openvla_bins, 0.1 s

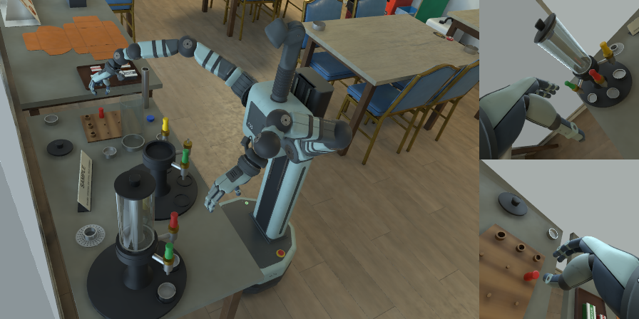R -626 -303 1756, -16 74 65, -97 2 -26, 34, tips 12 16 104, 20 62 105, 5 63 105, -8 34 56. L -45 107 1075, -16 73 67, 84 -26 48, 81, tips 13 10 103, 18 -89 104, 3 -89 105, -11 -90 102. Base. Camera 1939, 16 -73 -66

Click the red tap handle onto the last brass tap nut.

123 136 140 127 131 130 108 128 128 128 128 128 128 128 128 128 128 128 128 128 128 128 128 128 128 255 128 128 128 128 128 128 128 128 128 128 128 128 128 128 128
